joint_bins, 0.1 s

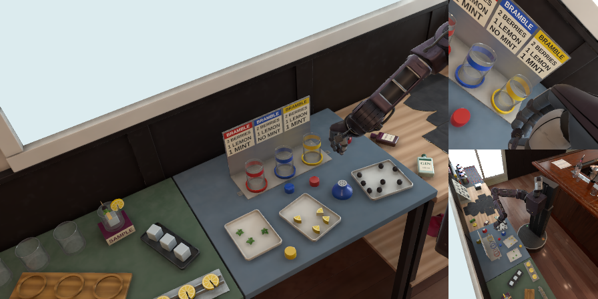R joints 110 39 -127 120 -128 71 -68, 496 -149 128, 0 0 -100, 94 -35 0, 8, tips 12 29 105, 20 49 106, 5 49 105, -8 35 52, -18 33 47. Torso joints 552. Base. Camera -58 633 966, 63 -44 -64, -66 -74 -14

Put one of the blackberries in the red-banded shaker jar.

127 117 132 111 136 122 117 0 128 128 128 128 128 128 128 128 128 128 128 128 128 128 128 128 128 128 128
